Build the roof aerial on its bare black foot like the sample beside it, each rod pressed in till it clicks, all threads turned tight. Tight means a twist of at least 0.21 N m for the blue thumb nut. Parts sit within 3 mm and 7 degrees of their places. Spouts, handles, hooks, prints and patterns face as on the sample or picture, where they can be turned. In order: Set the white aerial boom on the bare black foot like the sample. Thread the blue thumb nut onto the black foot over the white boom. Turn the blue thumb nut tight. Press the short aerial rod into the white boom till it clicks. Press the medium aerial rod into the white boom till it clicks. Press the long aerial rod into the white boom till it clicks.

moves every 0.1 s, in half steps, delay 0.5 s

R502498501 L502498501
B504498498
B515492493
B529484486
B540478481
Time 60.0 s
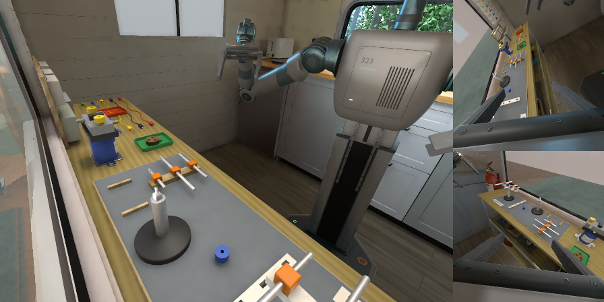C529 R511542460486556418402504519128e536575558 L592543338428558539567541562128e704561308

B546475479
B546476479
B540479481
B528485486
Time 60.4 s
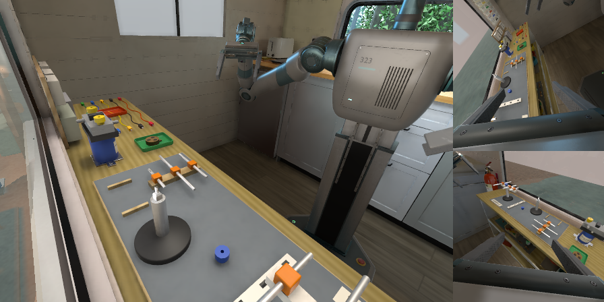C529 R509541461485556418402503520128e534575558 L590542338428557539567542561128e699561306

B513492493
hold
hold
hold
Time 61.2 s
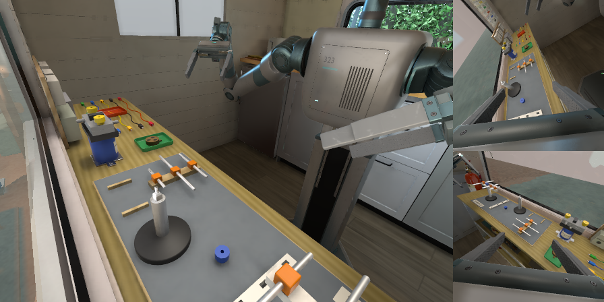C529 R480542464478556420404504529128e515575558 L550543334432558545572541555128e658561293

hold
hold
hold
L502500501
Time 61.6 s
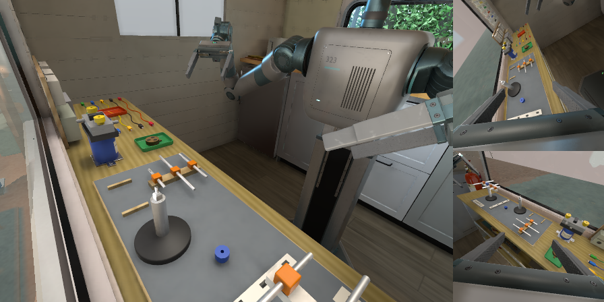C529 R480542463478556420404504529128e515575558 L550543334432558546572541555128e658561293

R502498501500500500460 L502498501500500500460
R502498501500500500460 L500502500498498499460
R501498503500500500460 L494506498497492497460
R497498501500500500460 L482516496497484491460
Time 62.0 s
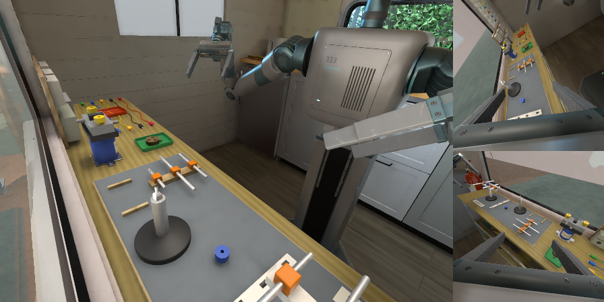C529 R480542463478556420404504529128e515575558 L550543334432558545572541555128e658561293

R493498502500500500460 L469526492494476486466
R489498503500500500487 L459534489494470481500
R487500502 L456540488492464479500
R484500503 L456542488493462477500
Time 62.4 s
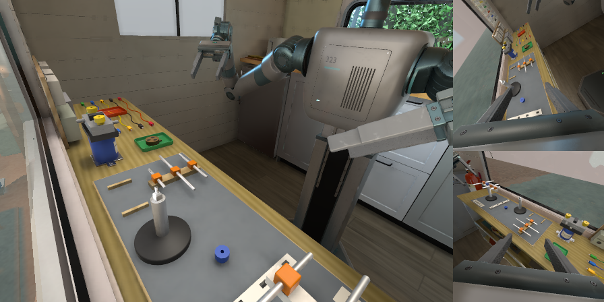C529 R480542463478556420404504529088e515575558 L550543334432558545572541556079e658561293

R482498503 L456542488493462475500
R478498503 L454542485493464475500
R476498503 L454544485496464473500
R478498503 L454544487496464473500
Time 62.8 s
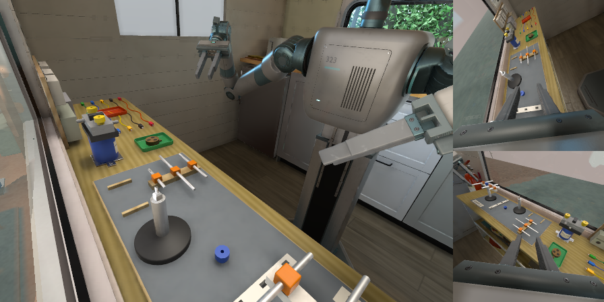C529 R478542463478556420404504529039e514575558 L544549332432566532567537565045e653559292

R482498503 L456544488498464474500
R487498502 L455542490498464474500e413476508
R491498501 L457542490500464473500e423456503
R495496503 L457542490500464473500e431438499
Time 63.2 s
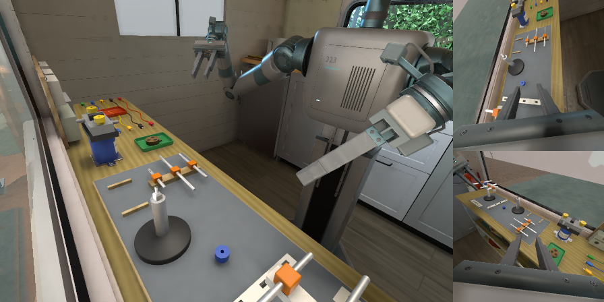C529 R475542464479556420404504529039e513574558 L535557330438577514555530578045e639557290

R497496501 L457544490502464473500e432434501
L457542490504466474500e430444509
L457542490505466472500e429448513
L456542492507466473500e426460520
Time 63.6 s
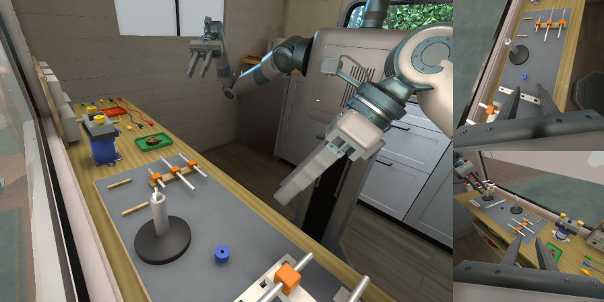C529 R471542464479556420404504529039e512574558 L526565328451587501541522589045e623554292

L456544494509466473500e425458524
L455546496511466474500e425470530
L454550493511466474500
L458562495512468477500
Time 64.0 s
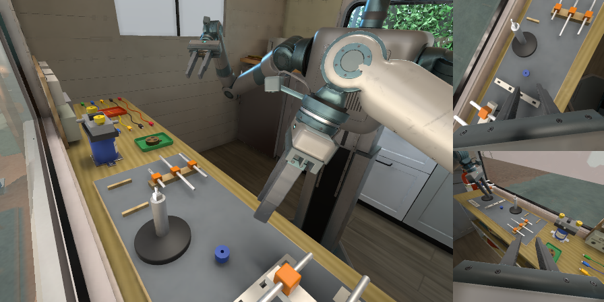C529 R470542464478556420404504529039e512573558 L519572326465594494525515596045e610543292

L463578497511472480500
L473574498509482486500
R504498499 L487558500504490493500
L498534499
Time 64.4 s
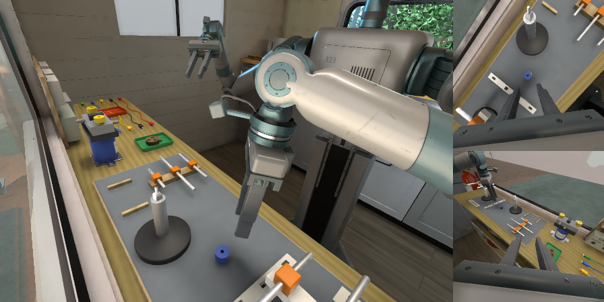C529 R470542464478556420404504529039e512573558 L509582325487599494503506600045e596536296

hold
L502502501
L502498501
hold
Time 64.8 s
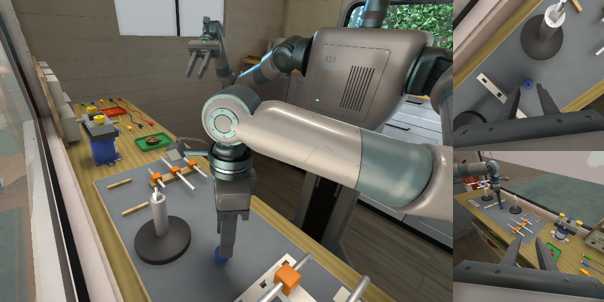C529 R470542464478556420404504529039e512573558 L502595324500600500488500599045e585539303

hold
hold
hold
R506496500 L506496500
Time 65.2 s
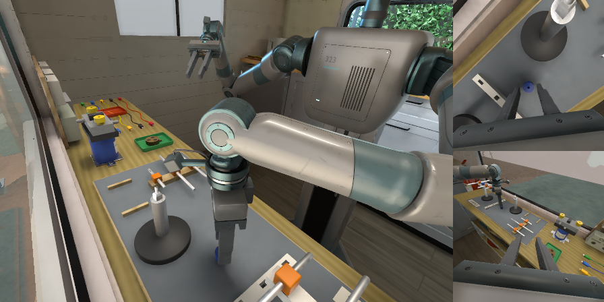C529 R470542464478556420404504529039e512573558 L502598324500600500487500599045e584541304

R506496500
R506496500
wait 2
L503500499
L502504501
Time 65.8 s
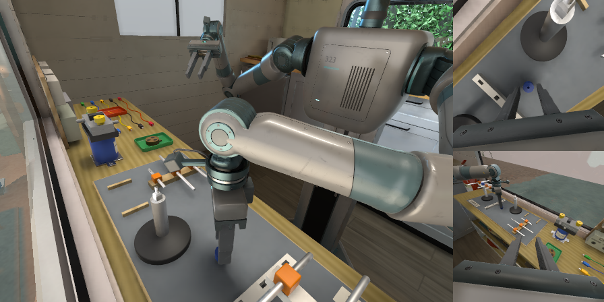C529 R470542464478556420404504529039e512573558 L502598324500600500487500599045e584541304

L502512501
L500518500
L500522500
L502522501
L502518501
L503512499
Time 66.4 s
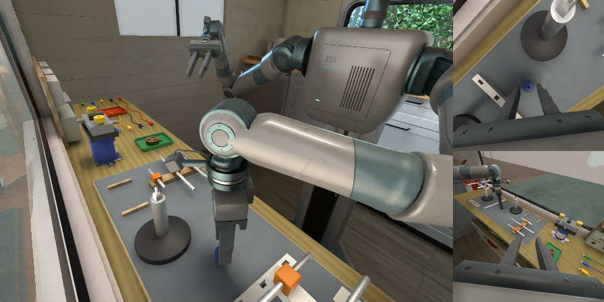C529 R470542464478556420404504529039e512573558 L502599324500600500487500599045e584542304

hold
hold
hold
L504498501499500502460
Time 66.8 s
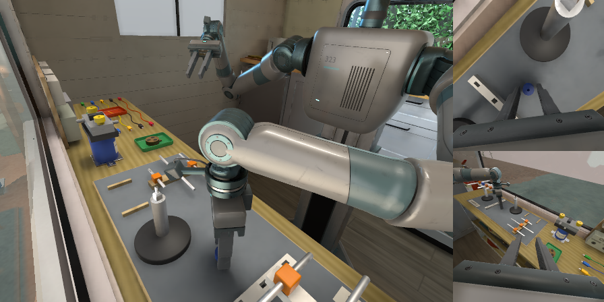C529 R470542464478556420404504529039e512573558 L502603324500600500487500599045e584543305

L504498501499500502460
L504498499500500500461
hold
hold
L502498501
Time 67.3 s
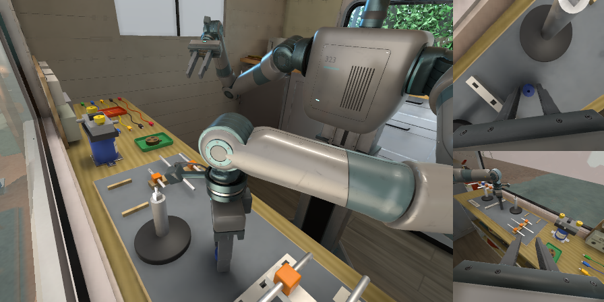C529 R470542464478556420404504529039e512573558 L502604324500600500487500599045e584544305

hold
hold
hold
R503498497
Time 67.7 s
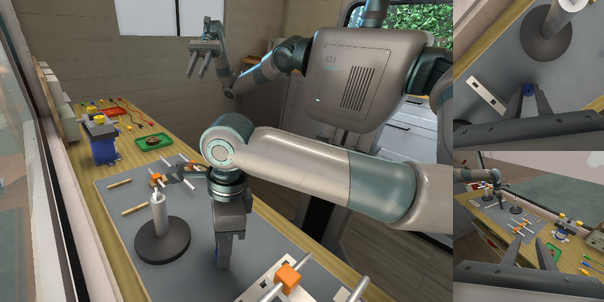C529 R470542464478556420404504529039e512573558 L502604324500600500487500599029e585544305

R502500494
R499502489499500497500e490504492
R499506485e487506487
R497508478499502496500e482508484
R497510472499502496500e481508481
R496510467498502493500e476510476
R495512463498502493500e472508470
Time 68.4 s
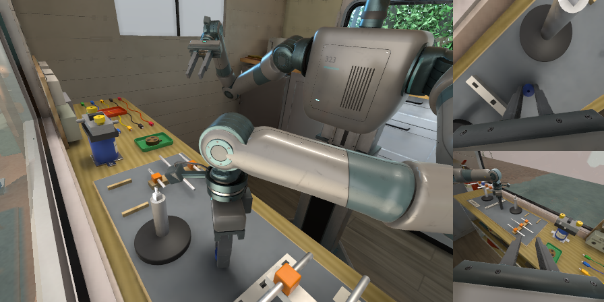C529 R470542464478556420404504529039e512573558 L502604324500600500487500599029e585544305

R495514458499502491500e469510467
R495514452501502492500e465510465
R496514446501502492500e462510460
R498514442501502492500e461508458
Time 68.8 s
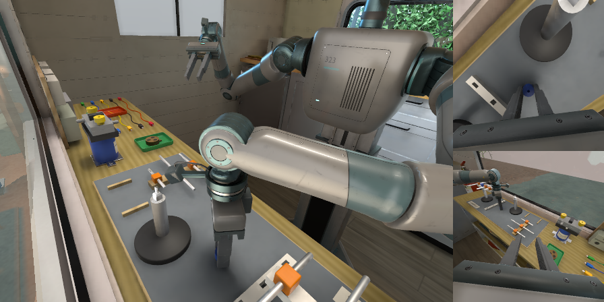C529 R469544460479556420405507529039e509574555 L502604324500600500487500599029e585544305

R499514439501500492500e458508455
R500514435501500492500e457506452
R501512431501502492500e455502450
R503510427502502492500e452500447
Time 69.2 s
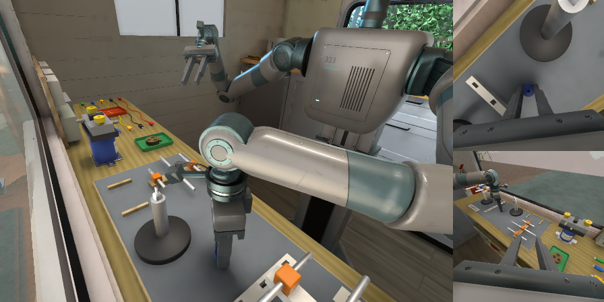C529 R467547452482557420405512530039e504576550 L502604324500600500487500599029e585544305

R505508426502502494500e451496442
R508508425503502497500e451492442
R508506425503502497500e453490443
R510504425505502497500e450482440
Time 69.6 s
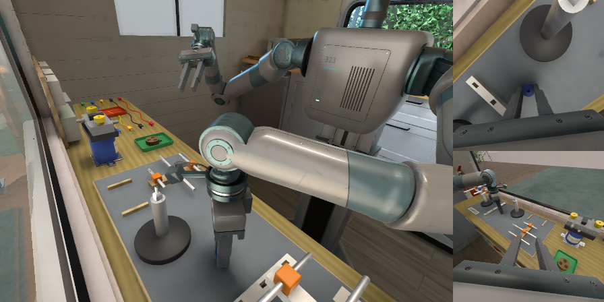C529 R466550441485559420406517531039e496578542 L502604324500600500487500599029e585545305

R511502426504504499500
R513502428504504501500
R514500431504504501500e457474444
R515500435506504502500e456468448
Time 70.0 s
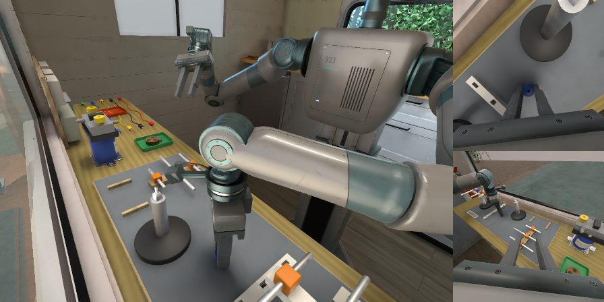C529 R467552428486561422408521532039e488577532 L502604324500600500487500599029e585544305

R516498438505504504500e459464453
R515498442504504506500e462464450
R513498445504504506500e465464453
R512498451504506508500e469462454
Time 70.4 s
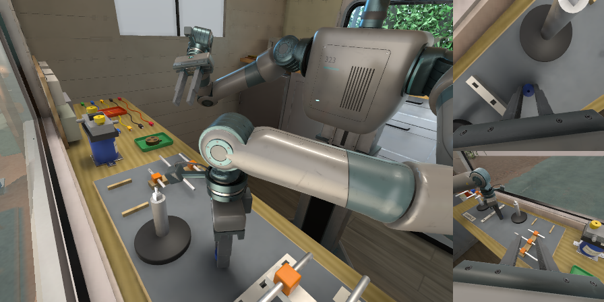C529 R468553416485563424408521535039e479573522 L502604324500600500487500599029e585544305

R510496455504506508500e471462461
R510496461504506508500e472458464
R509496465504506508500e474460469
R506496468503506509500e477460467
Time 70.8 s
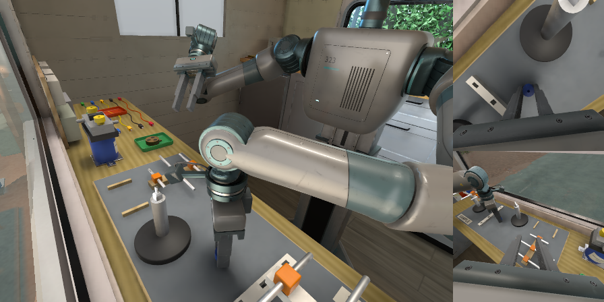C529 R470554404482566427409518538039e471567512 L502604324500600500487500599029e585544305

R505496472503506509500e480462472
R504496476501506509500e483464474
R504496480502504507500e486466479
R503496484502504507500e488470484
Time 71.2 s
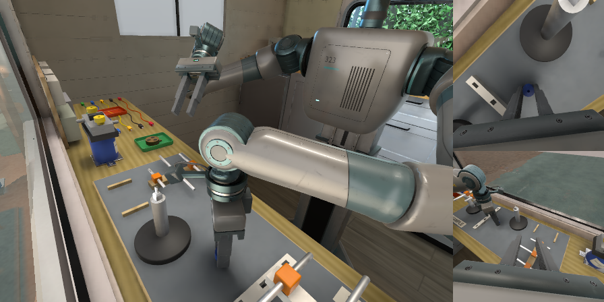C529 R471553394476567430410512542039e465559505 L502604324500600500487500599029e585544305

R502496486502504507500e490472486
R502496488500504506500e491476489
R501496490501504504500e491480489
R500496494e494484492
